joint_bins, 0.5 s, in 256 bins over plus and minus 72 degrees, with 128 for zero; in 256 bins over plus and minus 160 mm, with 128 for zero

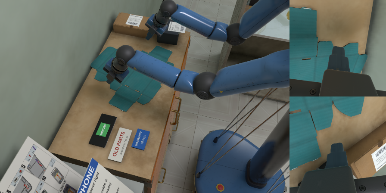R joints 0 21 89 -6 -85 -75, 646 -240 94, 41 -11 -90, 87 -24 43, 0. L joints -10 39 60 2 -73 85, 736 86 95, 41 -11 -91, 87 -24 42, 0. Torso joints 786. Base. Camera 379 818 1040, 16 -58 -80, -96 -27 1

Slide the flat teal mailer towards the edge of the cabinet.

128 125 108 127 151 131 0 128 132 95 129 157 126 0 128 128 128 128
